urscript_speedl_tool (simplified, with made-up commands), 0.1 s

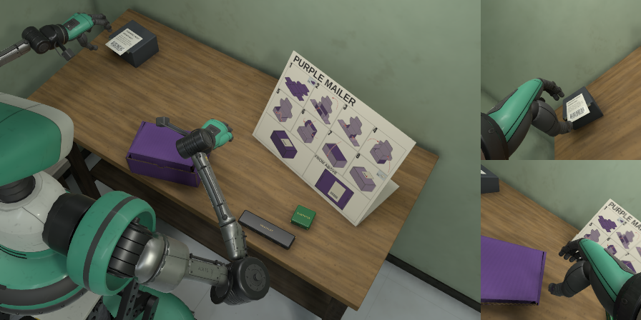R -89 1164 803, -10 98 14, 52 -7 85, 64, tips 15 7 124, 21 86 125, 4 87 125, -13 87 122, -27 89 109. L -440 1151 1203, 33 86 38, -57 50 -65, 56, tips 15 -11 124, 23 -82 125, 6 -82 125, -10 -40 66, -21 -39 60. Base. Camera 2103, 0 84 54, 100 0 0

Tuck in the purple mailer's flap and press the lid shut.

right: speedl(in_tool([-0.021, -0.023, 0.016, -0.04, 0.12, 0.34]), a=5)
right: rq_move(62)
right: set_thumb([0.000, -0.025, 0.000])
right: set_index([0.000, 0.023, 0.000])
right: set_middle([0.000, 0.013, 0.000])
right: set_ring([0.000, 0.023, 0.000])
right: set_little([0.001, 0.010, 0.001])
left: speedl(in_tool([0.000, 0.000, 0.000, 0.00, 0.00, 0.00]), a=5)
left: rq_move(107)
left: set_thumb([0.000, 0.000, 0.000])
left: set_index([0.000, 0.000, 0.000])
left: set_middle([0.000, 0.000, 0.000])
left: set_ring([0.000, 0.000, 0.000])
left: set_little([0.000, 0.000, 0.000])
set_base([0.000, 0.000, 0.00])
